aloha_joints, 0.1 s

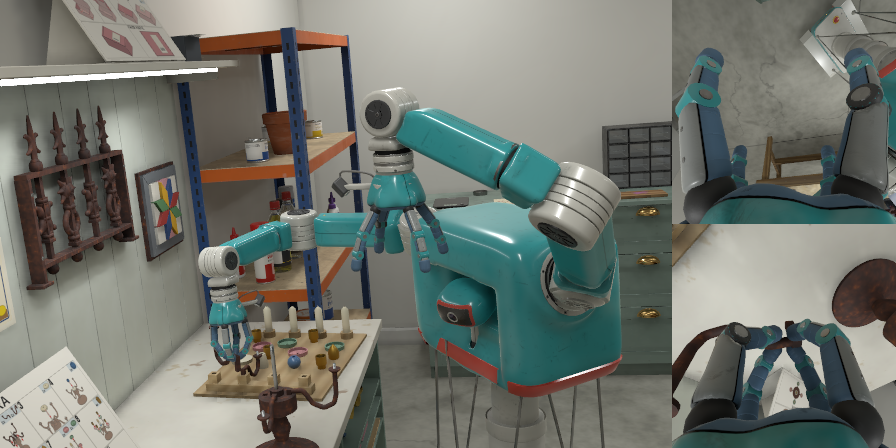R joints 72 66 -66 88 97 -85 -24, 511 -329 166, -1 12 -99, 50 86 10, 11, tips 0 -12 121, 13 0 121, 0 13 121, -12 0 121. L joints 119 72 -72 92 -55 115 -35, 384 274 490, 0 0 -100, 0 -100 0, 126, tips 0 73 123, 73 0 123, 0 -73 123, -73 0 123. Torso joints 449. Base. Camera 891 1271 774, -37 -91 -20, -91 39 -9
[2.085, 1.250, -1.253, 1.605, -0.961, 2.015, -0.603, 1.00, 0.000, 0.073, 0.123, 0.073, 0.000, 0.123, 0.000, -0.073, 0.123, -0.073, 0.000, 0.123, 1.264, 1.155, -1.155, 1.531, 1.696, -1.478, -0.422, 0.09, 0.000, -0.012, 0.121, 0.013, 0.000, 0.121, 0.000, 0.013, 0.121, -0.012, 0.000, 0.121, 0.449, 0.000, 0.000, 0.000]

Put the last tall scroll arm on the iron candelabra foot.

[2.060, 1.266, -1.257, 1.647, -0.966, 1.983, -0.596, 1.00, 0.000, 0.073, 0.123, 0.073, 0.000, 0.123, 0.000, -0.073, 0.123, -0.073, 0.000, 0.123, 1.313, 1.010, -1.153, 1.514, 1.678, -1.542, -0.583, 0.00, 0.000, 0.004, 0.111, -0.013, 0.000, 0.103, 0.000, -0.013, 0.103, 0.012, 0.000, 0.104, 0.462, 0.000, 0.000, 0.000]
